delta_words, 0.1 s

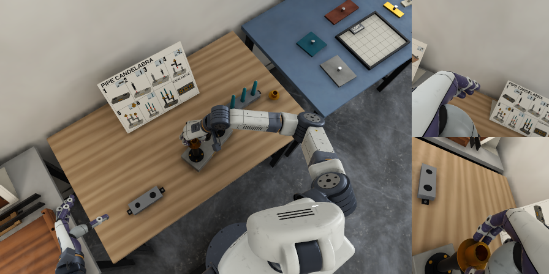R -67 1202 436, 1 100 1, -100 1 -5, 39, tips 14 20 124, 24 73 125, 6 74 126, -10 41 62, -21 40 56. L -355 904 124, 38 52 76, 90 0 -44, 96, tips 15 12 123, 21 -106 124, 4 -106 125, -13 -107 122, -28 -104 102. Base. Camera 1435, -2 93 35, 100 2 0

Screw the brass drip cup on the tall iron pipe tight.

R left 1 tipnear 1 ccw 25 close 1t500501500i500500500m501500500r500500502l501500502 L left 1 near 1 B500500500
